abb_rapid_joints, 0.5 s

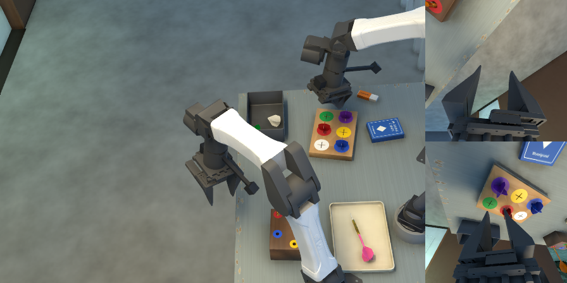R joints 20 5 106 60 84 -44, 346 -207 90, 11 16 -98, -90 43 -4, 30. L joints 12 19 78 79 100 -8, 392 266 142, 11 16 -98, 32 93 19, 59. Camera -246 841 1323, 49 -45 -75, -77 -62 -13
T_ROB_R: MoveAbsJ [20.2,4.7,105.8,60.1,83.8,-44.1], vmax, fine, tool0;
T_ROB_R: g_MoveTo 30.2;
T_ROB_L: MoveAbsJ [12.2,19.1,77.7,78.7,100.5,-7.7], vmax, fine, tool0;
T_ROB_L: g_MoveTo 59.0;

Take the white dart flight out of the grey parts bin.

T_ROB_R: MoveAbsJ [23.9,22.5,82.7,63.6,89.8,-22.9], vmax, fine, tool0;
T_ROB_R: g_MoveTo 33.2;
T_ROB_L: MoveAbsJ [25.6,11.7,84.7,72.6,109.6,-13.5], vmax, fine, tool0;
T_ROB_L: g_MoveTo 50.0;
